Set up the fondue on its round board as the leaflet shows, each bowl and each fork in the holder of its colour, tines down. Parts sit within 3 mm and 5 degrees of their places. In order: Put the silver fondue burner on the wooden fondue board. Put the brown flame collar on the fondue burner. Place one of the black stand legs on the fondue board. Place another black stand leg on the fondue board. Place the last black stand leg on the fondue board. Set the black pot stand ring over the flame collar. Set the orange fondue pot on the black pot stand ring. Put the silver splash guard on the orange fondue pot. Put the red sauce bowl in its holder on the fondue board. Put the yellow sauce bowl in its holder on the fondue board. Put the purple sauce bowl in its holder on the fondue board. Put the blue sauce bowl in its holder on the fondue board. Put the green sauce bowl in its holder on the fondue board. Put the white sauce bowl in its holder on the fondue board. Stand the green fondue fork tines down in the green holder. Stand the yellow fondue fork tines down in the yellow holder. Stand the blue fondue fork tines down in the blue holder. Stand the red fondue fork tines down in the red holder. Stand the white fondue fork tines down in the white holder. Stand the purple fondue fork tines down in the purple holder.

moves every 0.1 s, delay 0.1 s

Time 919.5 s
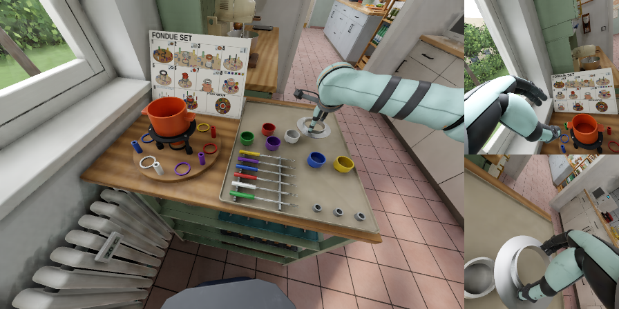C550 R568580359500600500562500578067t513501605i518580605m504580605e607532289 L435483294538584540543523412045t512490604i520433605m506432605e379505239 E494536

R451478495500486500500
R451479495500486500500
R450480495500487500500
R450480495500487501500
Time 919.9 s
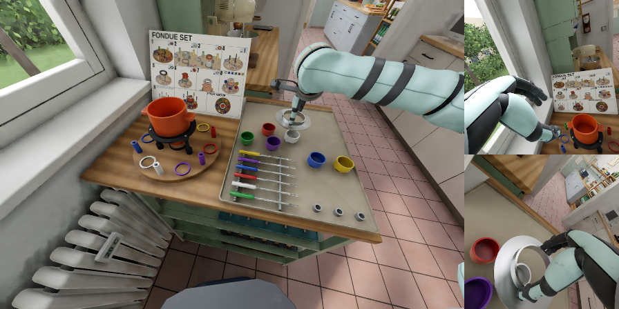C550 R546571357501600500544500590067t513501605i518580605m504580605e597529296 L435483294538584540543523412045t512490604i520433605m506432605e379505239 E494536

R450481495500486501500t502520500m500492500
R450482495500486501500
R450482495500486501500
R450482495501486500500
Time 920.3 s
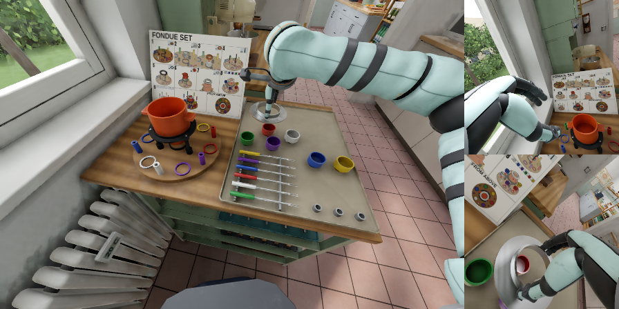C550 R523563356500600499524501597067t514501605i518580605m503580605e583526302 L435483294538584540543523412045t512490604i520433605m506432605e379505239 E494536

R450483494501486500500
R450484494500486501500
R450485495500486501500
R449486495501485501500
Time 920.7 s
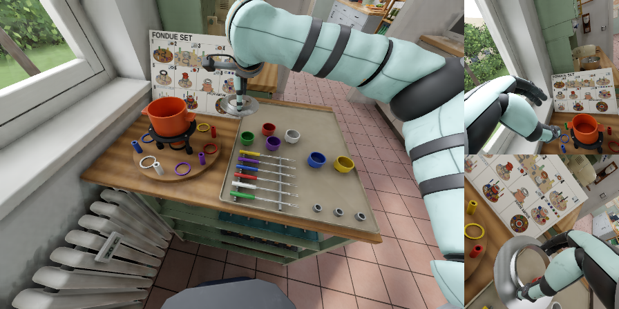C550 R500556354501600499503501600067t514500605i518580605m503580605e567524306 L435483294538584540543523412045t512490604i520433605m506432605e379505239 E494536

R449486494501485501500
R450487495501486501500
R450489495501486501500
R449491495501486501500
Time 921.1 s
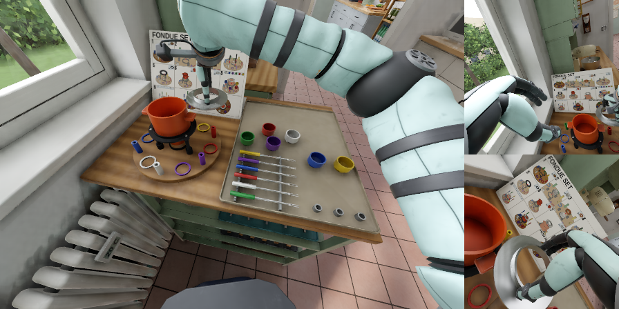C550 R477551352501600499480501598067t514500605i518580605m503580605e548524306 L435483294538584540543523412045t512490604i520433605m506432605e379505239 E494536

R452494495501486501500
R457499495501487501500
R470504497501491501500 L502498499
R484507498501495501500t499520499
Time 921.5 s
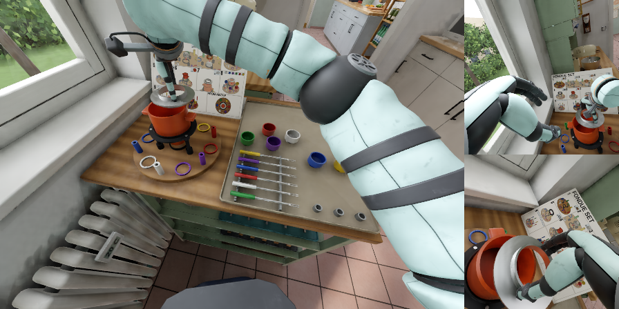C550 R456550350501600499461501592067t514500605i518580605m503580605e532526302 L435483294538583540543523412045t512490604i520433605m506432605e380505239 E494536

R495505499
hold
R502499499
hold
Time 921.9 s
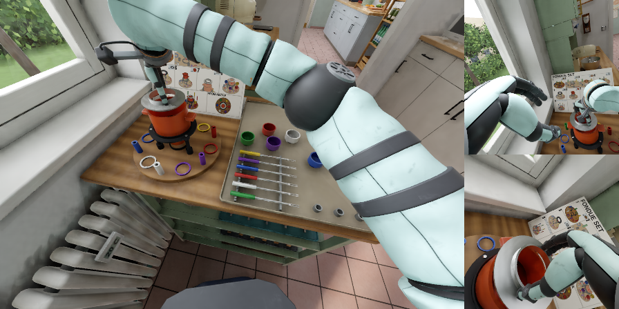C550 R453552350500600500458500591067t513501605i518580605m503580605e531527302 L435483294538584540543523412045t512490604i520433605m506432605e379505239 E494536

hold
hold
hold
R503498498
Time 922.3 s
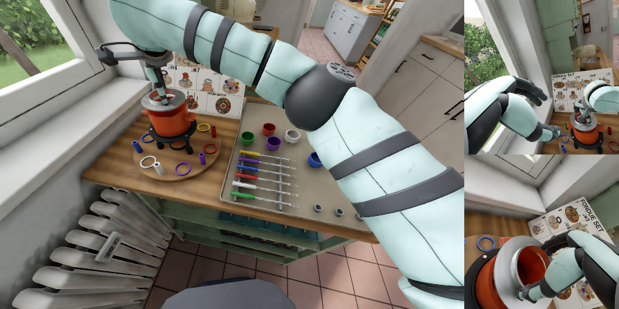C550 R453553350500600500458500591067t513501604i518580605m503580605e531527302 L435483294538583540543523412045t512490604i520433605m506432605e379505239 E494536

hold
hold
hold
R502502497
R502506496501500499500
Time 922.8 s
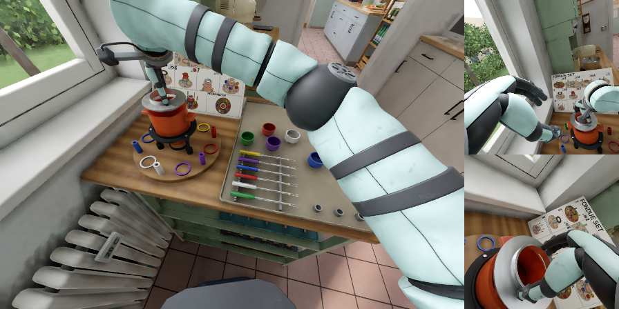C550 R453553350500600500458500591067t513501604i518580605m503580605e532528303 L435483294538583540543523412045t512490604i520433605m506432605e379505239 E494536

R502506497
R502505498t501520500
R502505498
R502504499
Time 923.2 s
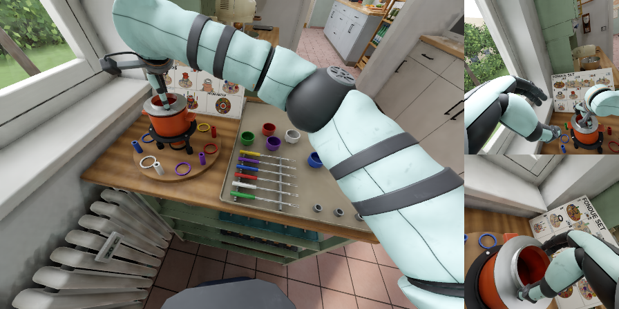C550 R454556349501600501458500591067t513500604i518580605m503580605e532529303 L435483294538583540543523412045t512490604i520433605m506432605e379505239 E494536

R501501499
hold
hold
hold
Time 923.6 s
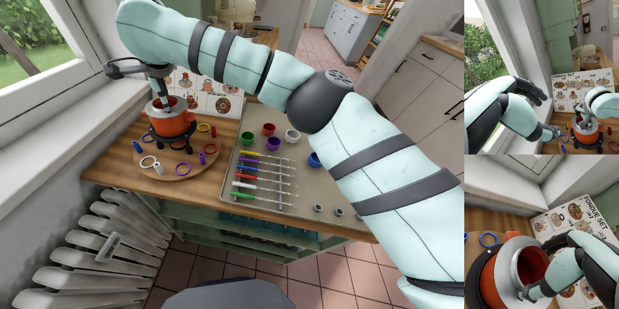C550 R454558349501600501458500591067t513500605i518580606m503580605e532530303 L435483294538583540543523412045t512490604i520433605m506432605e379505239 E494536

Rt501510501i500493501m500496500
Rt500499500i500499500m500499500
Ri500501500m500501500
Rt500499500i500502500m500502500
Rt500499500i500503500m500503500
R502496499t500498500i500503500m500503500
R502484499t500494499i500505499m500506500
R505472499500501500500t500502500i500498500m500497500
